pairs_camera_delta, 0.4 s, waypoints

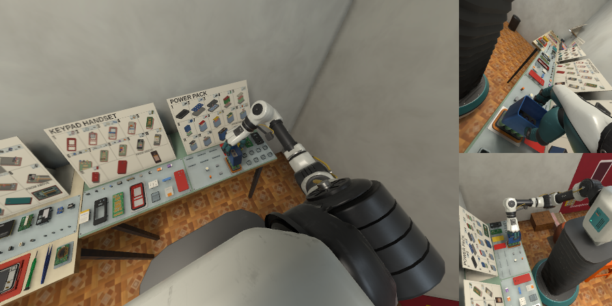R 19 -11 716, -9 54 84, -91 30 -29, 43, tips 14 16 125, 24 74 125, 6 75 126, -10 43 56, -22 41 51. Base. Head -29 54. Camera 1506, 0 -57 -82

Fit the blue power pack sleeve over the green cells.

position x=+5 y=+21 z=+29 rotation rx=+0.9 ry=-1.9 rz=+2.1 grip=-14 thumb thumb_x=+2 thumb_y=+15 thumb_z=-2 index index_x=-1 index_y=-7 index_z=-1 middle middle_x=+0 middle_y=-7 middle_z=-2 ring ring_x=+0 ring_y=+0 ring_z=+0 little little_x=+1 little_y=-1 little_z=+1 | base forward=+0 left=+0 turn_left=+0.0 | head pan=+0.2 tilt=+0.0
